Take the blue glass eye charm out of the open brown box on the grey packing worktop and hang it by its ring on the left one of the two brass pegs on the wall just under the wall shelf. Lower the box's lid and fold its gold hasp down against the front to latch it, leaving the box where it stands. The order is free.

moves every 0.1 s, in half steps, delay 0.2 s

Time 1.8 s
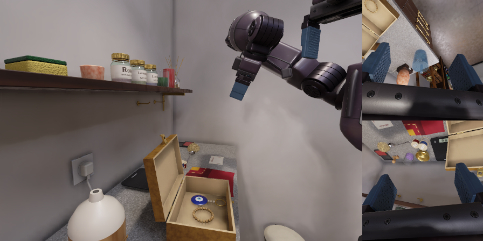C509 R544502394479588542457530415094e562439458 L564485323500600500549500413094e613457254

hold
R500502500500500498492
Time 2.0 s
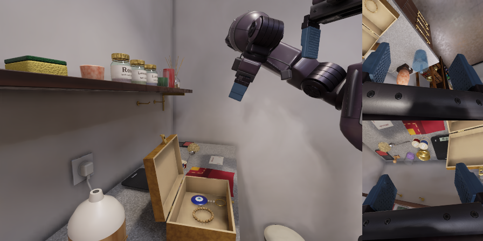C509 R544503394478588543456530415094e561439457 L564485323500600500549500413094e613457254

R494514497496504498500
R489532493493508495500
R482558486487514492500
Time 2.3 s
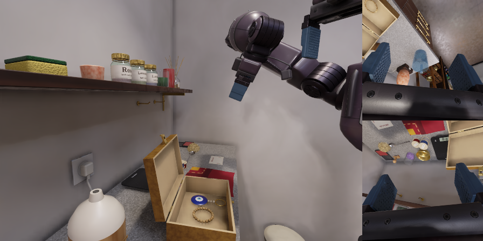C509 R544503394478588543456530415094e561439457 L564485323500600500549500413094e613457254

R474582481481520490500e473524487
R470598478477524489500e470528484
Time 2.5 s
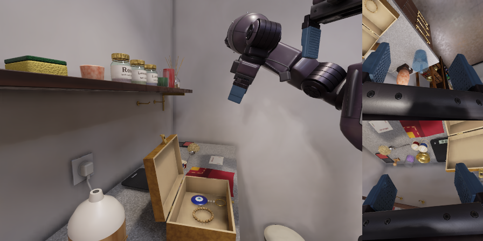C509 R543506394481589541454529416087e560440457 L564485323500600500549500413094e613457254

R469604476477524489500e466534482
R469606476477524491500e464540480
